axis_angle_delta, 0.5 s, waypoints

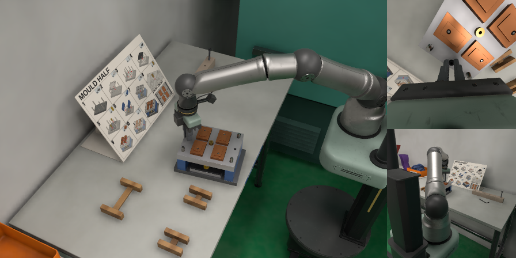R 576 410 976, 0 0 -100, -80 60 0, 11. Base. Camera 140 1263 1991, 30 -63 -72, -90 -43 0

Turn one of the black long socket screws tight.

rotation: -0.05 -0.15 0.99 0.2; gripper: 2.6
base: 0.0 0.0 0.0
